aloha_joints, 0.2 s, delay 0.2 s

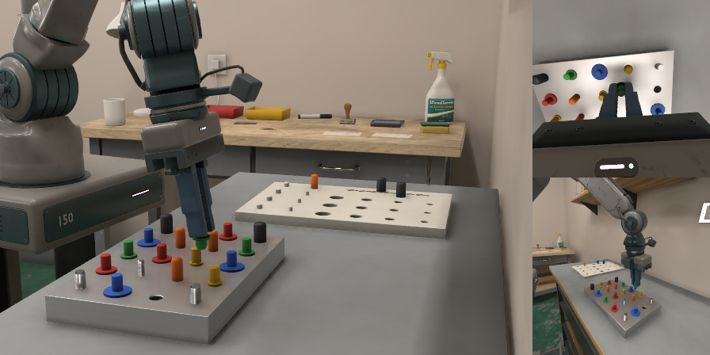R joints 6 33 -31 103 33 44 -63, 538 -241 95, 18 2 -98, 15 -99 0, 10. Torso joints 514. Camera 941 -878 315, -44 87 -22, 89 45 0
[0.108, 0.577, -0.535, 1.802, 0.582, 0.771, -1.108, 0.09, 0.514]

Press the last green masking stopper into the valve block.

[0.265, 0.652, -0.521, 1.706, 0.615, 0.814, -1.241, 0.00, 0.515]
